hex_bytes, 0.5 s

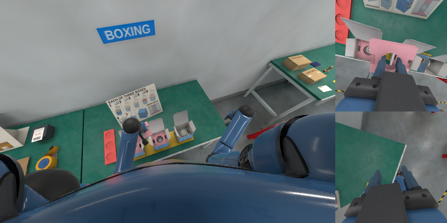R 456 733 346, 15 97 20, 73 3 -69, 60. L -168 688 249, -2 97 22, 91 -7 42, 29. Base. Camera 991, 0 86 50, 100 0 0

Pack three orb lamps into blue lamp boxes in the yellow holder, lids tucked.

8008008008008008005D764AE1A95385673F891A0B800800800
